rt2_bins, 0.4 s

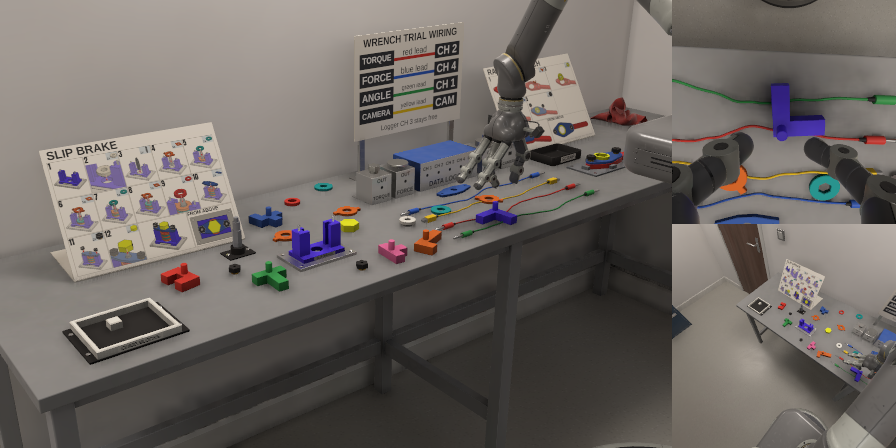R 605 -41 916, 0 4 -100, 3 100 4, 45, tips 0 -40 176, 30 123 159, 0 29 178, -30 123 159. Base. Camera -667 1480 1582, 73 -57 -38, -61 -79 -1

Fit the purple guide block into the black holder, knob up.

0 140 128 107 129 127 128 214 128 130 128 128 128 128 128 126 128 128 128 128 128 128 128
